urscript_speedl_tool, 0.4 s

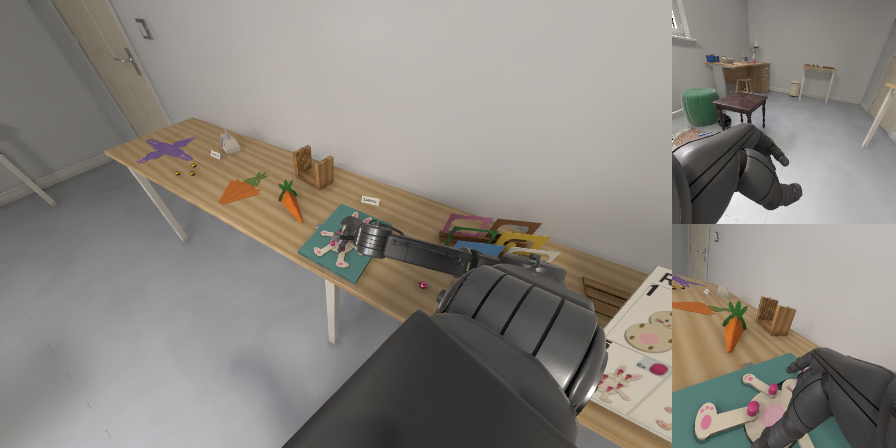R 17 542 472, -39 90 21, 10 -19 98, 59, tips 13 -9 104, 13 88 104, 6 36 62, -9 34 55, -18 33 50. L -538 588 -104, -4 71 70, 100 1 4, 14, tips 12 -20 105, 13 -58 105, 6 -37 62, -8 -34 55, -18 -33 50. Base. Head -40 46. Camera 607, 0 72 69, 100 0 0

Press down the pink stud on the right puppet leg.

speedl(in_tool([0.014, 0.050, 0.000, -0.19, -0.40, -0.53]), a=5) # right
rq_move(62) # right
set_thumb([0.000, 0.000, 0.000]) # right
set_index([0.000, 0.000, 0.000]) # right
set_middle([0.000, 0.000, 0.000]) # right
set_ring([0.000, 0.000, 0.000]) # right
set_little([0.000, 0.000, 0.000]) # right
speedl(in_tool([0.000, 0.000, 0.000, 0.00, 0.00, 0.00]), a=5) # left
rq_move(210) # left
set_thumb([0.000, 0.000, 0.000]) # left
set_index([0.000, 0.000, 0.000]) # left
set_middle([0.000, 0.000, 0.000]) # left
set_ring([0.000, 0.000, 0.000]) # left
set_little([0.000, 0.000, 0.000]) # left
set_base([0.000, 0.000, 0.000])
set_head([0.00, 0.00])
